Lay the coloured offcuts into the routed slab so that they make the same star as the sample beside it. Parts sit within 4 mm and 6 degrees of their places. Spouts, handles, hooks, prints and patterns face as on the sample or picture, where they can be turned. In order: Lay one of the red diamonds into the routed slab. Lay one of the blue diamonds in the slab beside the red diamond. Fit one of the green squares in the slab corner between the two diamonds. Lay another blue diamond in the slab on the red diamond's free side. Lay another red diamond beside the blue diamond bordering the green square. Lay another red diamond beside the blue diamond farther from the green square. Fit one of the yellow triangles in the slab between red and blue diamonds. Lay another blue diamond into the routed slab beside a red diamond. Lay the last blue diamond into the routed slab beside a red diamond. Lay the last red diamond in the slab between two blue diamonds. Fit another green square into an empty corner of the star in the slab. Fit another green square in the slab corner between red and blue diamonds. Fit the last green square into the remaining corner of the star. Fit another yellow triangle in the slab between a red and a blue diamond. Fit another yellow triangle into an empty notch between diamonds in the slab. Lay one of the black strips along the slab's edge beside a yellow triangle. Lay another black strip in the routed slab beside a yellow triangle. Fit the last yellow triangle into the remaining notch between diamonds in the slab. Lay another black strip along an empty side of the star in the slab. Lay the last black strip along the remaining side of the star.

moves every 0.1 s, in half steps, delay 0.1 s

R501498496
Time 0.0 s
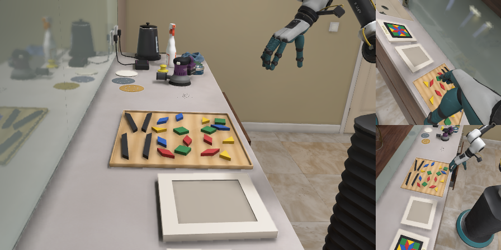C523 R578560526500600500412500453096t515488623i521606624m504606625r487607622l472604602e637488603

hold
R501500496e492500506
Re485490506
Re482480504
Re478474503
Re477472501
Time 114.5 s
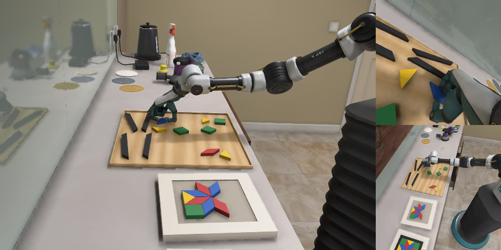C523 R482637581500600500402500518023t516520606i516573608m506544574r490541566l479539559e587583572

Rt501505500i501495500
hold
Ri501495500
Ri500495500
Rt500502500i500495500
Rt500498500i500499500
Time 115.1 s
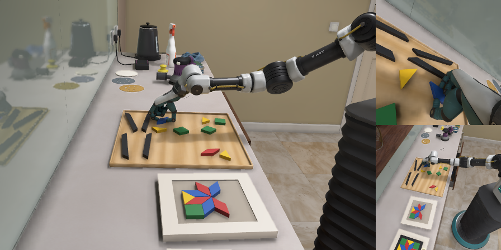C523 R482637581500600500402500518016t517525606i517567608m506544574r490541566l479539559e587583572

Rt500501499i501498498m500500498r500500498l500501498
Rt500503499i501497498m500500497r500500497l501500497
Rt500505499i500495498m500500497
Ri500496499m500500497r500500497l501500497
Rt500504499i500495499m500500497r500500497
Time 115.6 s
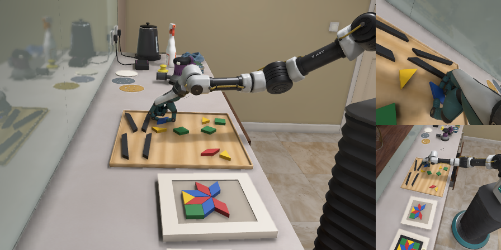C523 R482637581500600500402500518015t517525606i517567607m506544571r491540563l480539557e587583572

Ri501495499m500500497l500500498
Rm500500497r499500497l500500498
R503494499
R503484499m500500497r500501497l500501498
R506470496
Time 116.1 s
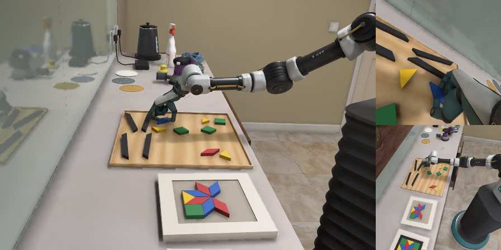C523 R482636581500600500402500518014t517526606i518567608m506544567r490540559l479540553e587582572

R510456484499494502500m500500497r500501498
R515448467499488502500m500501498l500501499
R523450444500478500500
R533458422498470499500m500501499r500501499
R536472407498464499500
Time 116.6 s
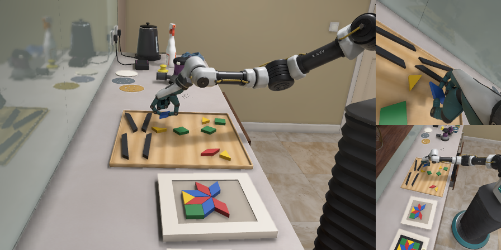C523 R486626571500600500400500505015t517526607i518567608m506545563r490541557l479541552e591581580

R538482399500460500500
R540490395500460500500r499501499l500501499
R540494395500460500500
R540498393499458497500
R540498395501458498500
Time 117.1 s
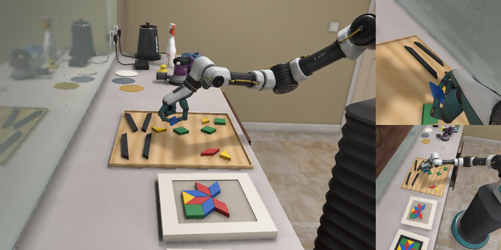C523 R494624549499600500403499475015t517526607i518567608m506545563r490543556l478542551e594585579

R540496395500458500500
R540496393500460500500
R540496395498460499500
R540496395498460499500
R539496397500460500500
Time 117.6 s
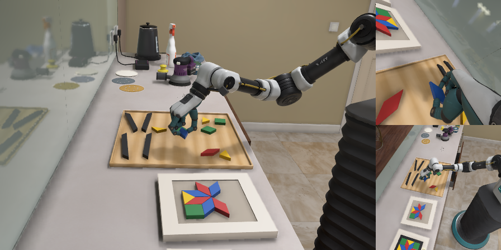C523 R504624521500600500419500441015t517526607i518567608m506545563r490543556l478542551e595594566

R540496395500458500500
R540496395500458500500
R540496395500460500500
R540496395500460500500
R540496395500460500500
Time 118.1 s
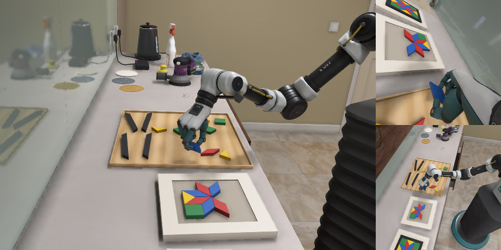C523 R513625496500600500444500417015t517526607i518567608m506545563r490543556l478542551e595599546

R542496396498458499500
R542498396498460499500
R541496398500460500500
R539496397500460500500
R539496397500460500500
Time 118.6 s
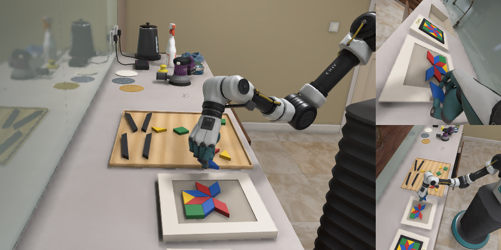C523 R522625471500600500475500403015t517526607i518567608m506545563r490543556l478542551e596598524

R541500398500460500500
R538504407500464500500
R534508419500468500500
R527512431500472500500
R523514444499478502500
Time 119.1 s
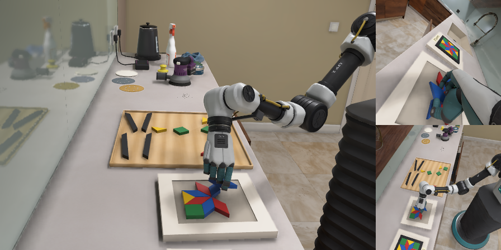C523 R530626451500600500503500400015t517526607i518567608m506545563r490543556l478542551e596593509

R517512461499484502500
R513508475500490500500
R506504487
R504498495
hold
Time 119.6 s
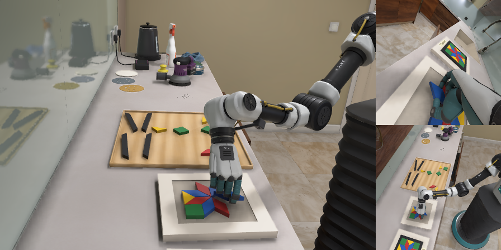C523 R532629443500600500513500401015t517526607i518567608m506545563r490543556l478542551e596589502

hold
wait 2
R502506501499502502500
R500514500501502503500
R500520500
R501516498
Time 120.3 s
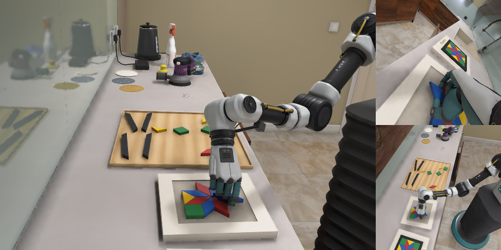C523 R532632443499600501512501401015t517526607i518567608m506545563r490543556l478542551e597589502

R503510499
R501502498
hold
Rt500502499i500496498
Rt500501500i500499500
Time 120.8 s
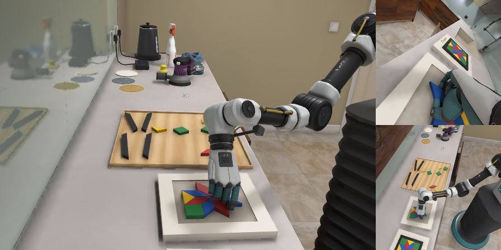C523 R532634443499600501512501401015t517526607i517567608m506545563r490543556l478542551e596589502

Rt500499500i500501500
Rt500496500i500503500
Rt500495500i500504500
hold
Rt500499500i500503500m500499504r500500503l500499503
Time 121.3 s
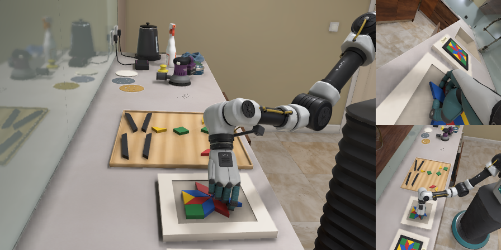C523 R532634443499600501512501401022t517521607i517571608m506545563r490543556l478542551e596589502

Rm500498507r500499504
Rm500498508r500498507l501498506
Rm500500506l500499504
Rm500501504r500501503l500500503
Rr500500502l500500502
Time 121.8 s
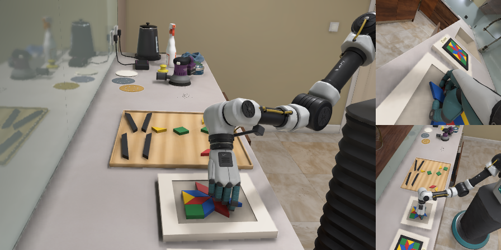C523 R532634443499600501512501401022t517521607i517573608m506543572r490541563l478540557e596589502

Rm500500502r500500502
Rr500499503
R504490499r500500501l501500501
R504478499r500499501
R502468511
R500464532l500499501
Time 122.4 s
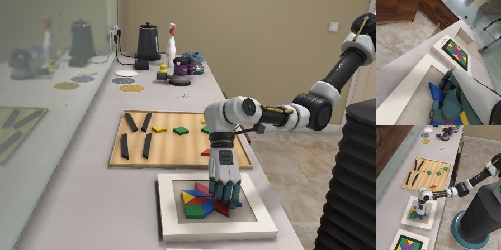C523 R532632443499600501512501401022t517521607i517573608m506543574r490540566l479540559e597589502

R497470558t499499500i499501500
R495478578500498500500
R493486595
R493490607501496498500
R493494614
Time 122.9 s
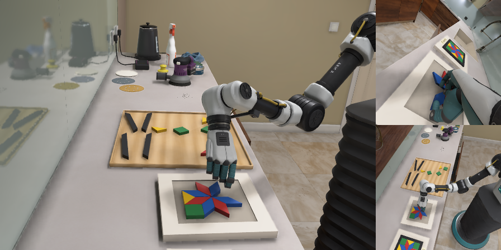C523 R530626463499600501513501401023t516521607i516574608m506543574r490540566l478539560e595595517

R493496614498496499500
R494496616
R494496616500496500500
R493498614
R492500611501498498500
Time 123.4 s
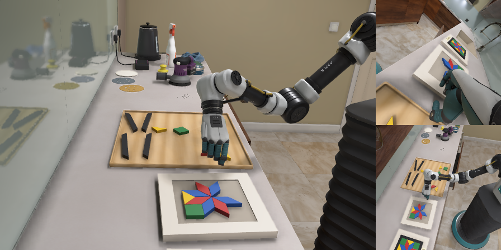C523 R528626488499600500516500401023t516521607i516574608m506543574r490540566l478539560e593597539

R495506604499498497500
R495512595
R496518581500498500500
R497520564
R499520546500498500500
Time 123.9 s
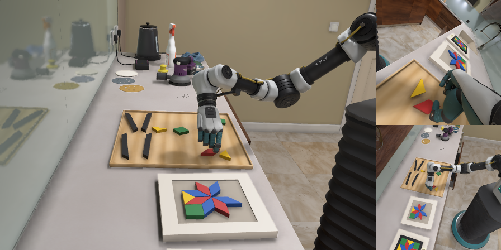C523 R526629511500600500518500402023t516521607i516574608m506543574r490540566l478539560e592592562

R501516530
R501510515
hold
hold
hold
R500504500502500501500
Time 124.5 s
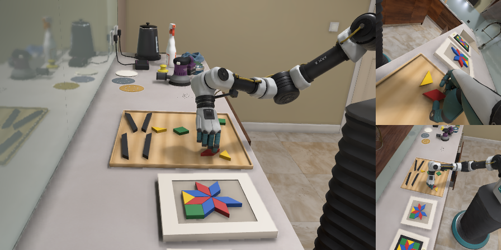C523 R526633517500600500518500402023t516521607i516574608m506543574r490540566l478539560e592591568

R500510500
R501514498
R501512498
R501508498
R503504499
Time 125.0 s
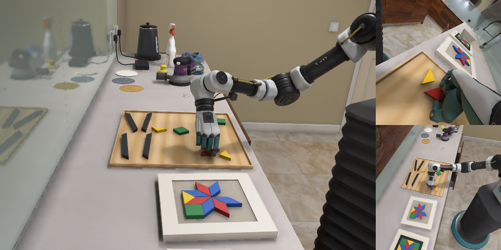C523 R525636517500600500518500402023t516521607i516574608m506543574r490540566l478539560e593592566

hold
hold
hold
Rt501505500i501494500
hold
Ri501494500
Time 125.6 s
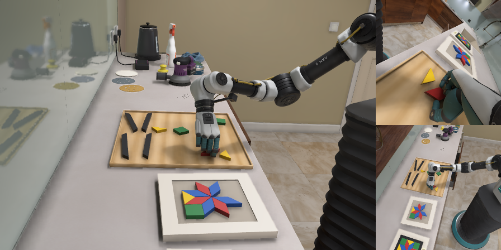C523 R525636517500600500518500402018t517524607i517569608m506543574r490540566l478539560e593592566

Ri500494500
Rt500497499i500499499
Rt500500499i501497498m500500499r500500499l501500499
Rt500503498i501496497m500500497r500500497l501500497
hold
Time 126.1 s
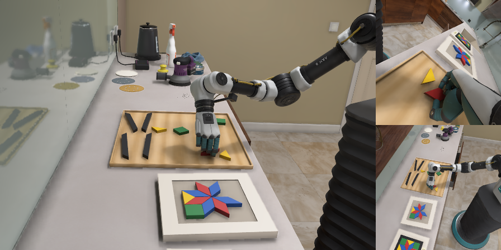C523 R525636517500600500518500402016t517524606i518566607m506543573r490540565l479539558e593592566

Rt500504499i500495499m500500497r500500497
Rm500500497r500500497l501501497
Rm500500497
Ri501494498m500500497r500500497
Rm500500497r500501497l500500498
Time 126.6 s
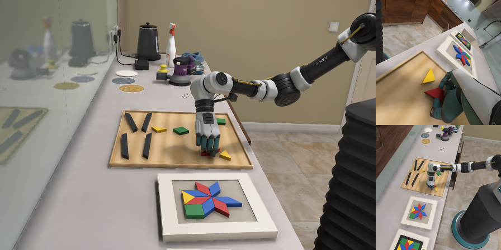C523 R525636517500600500518500402015t517526606i517566608m506543569r490540561l479540555e593592566

hold
Rm500500497r500501497l500500498
R502498501
hold
Rm500501498r500501499l500501499
R503500499
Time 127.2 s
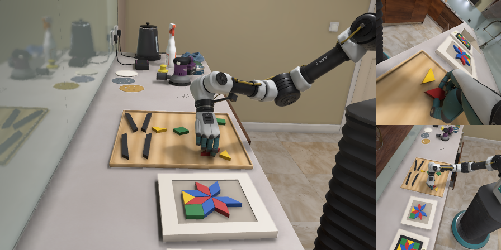C523 R525636517500600500518500402014t517526606i517567608m506544564r490541557l479540552e593592566

hold
Rm500501499r500501499l500501499
R501496498
R501484498
R501470496
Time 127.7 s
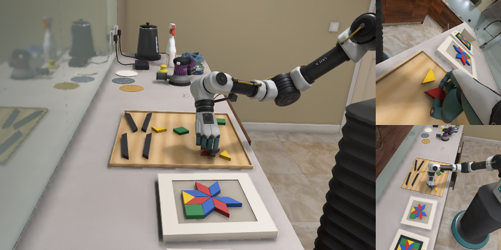C523 R525636517500600500518500402015t517526606i517567608m506545563r490542556l478542551e593592566

R504456482
R506450462
R510454434498502499500
R510462413494502498500
R511474392491502497500
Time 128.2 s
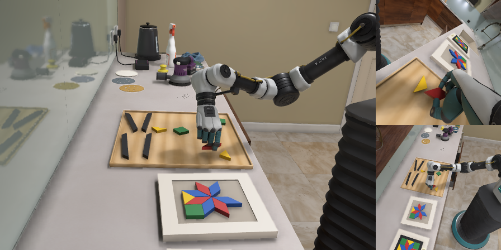C523 R526627509500600499517499402015t517526607i517567608m506545562r490542556l478542550e591593559

R511484386490502499500
R514492382490504499500
R514496382487504500500
R515498381487502500500
R514498382487502500500
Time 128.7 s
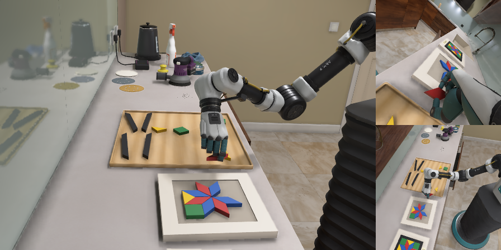C523 R528625483502600492515491402015t517526607i517567608m506545562r490542556l478542550e592597541

R514502391490502499500
R511506405490502499500
R510508421
R508510437496502501500
R507510454
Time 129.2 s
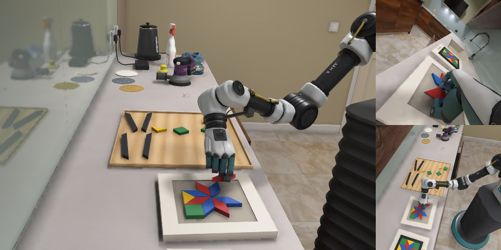C523 R531626458503599483514483402015t517526607i517567608m506545562r490542556l478542550e594596521

R506506470
R505502485
hold
hold
hold
